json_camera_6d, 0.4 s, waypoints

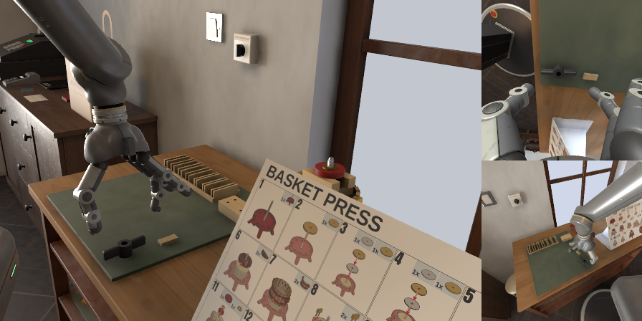R -222 98 834, 9 96 26, 74 -24 63, 106, tips 0 -65 176, 30 123 159, 0 63 178, -30 124 158. Base. Camera 1316, 3 -93 -38
{"arm": {"position": [-0.222, 0.098, 0.834], "rotation": [-0.669, -0.132, 0.732, 0.738, -0.236, 0.632], "gripper": 0.106, "thumb": [0.000, -0.065, 0.176], "index": [0.030, 0.123, 0.159], "middle": [0.000, 0.063, 0.178], "ring": [-0.030, 0.124, 0.158]}, "base": [0.000, 0.000, 0.000]}

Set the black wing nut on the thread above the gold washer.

{"arm": {"position": [-0.232, 0.131, 0.846], "rotation": [-0.687, -0.125, 0.716, 0.721, -0.241, 0.649], "gripper": 0.106, "thumb": [0.000, -0.066, 0.176], "index": [0.030, 0.125, 0.156], "middle": [0.000, 0.063, 0.178], "ring": [-0.030, 0.125, 0.157]}, "base": [0.000, 0.000, 0.000]}
